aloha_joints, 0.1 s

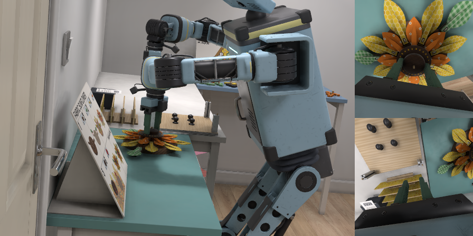R joints 122 73 -98 121 -86 91 -132, 404 -355 203, 0 0 -100, 1 100 0, 28. L joints 102 3 -99 93 80 -81 -124, 399 -61 67, 0 0 -100, -58 -81 0, 54. Torso joints 449. Base. Camera 513 1969 587, -10 -97 -22, -99 7 11
[1.781, 0.059, -1.726, 1.628, 1.401, -1.419, -2.172, 0.49, 2.133, 1.271, -1.707, 2.104, -1.500, 1.582, -2.307, 0.26, 0.449, 0.000, 0.000, 0.000]

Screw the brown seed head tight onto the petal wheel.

[1.799, 0.055, -1.758, 1.623, 1.420, -1.380, -2.641, 0.41, 2.126, 1.270, -1.712, 2.101, -1.503, 1.576, -2.309, 0.26, 0.451, 0.000, 0.000, 0.000]
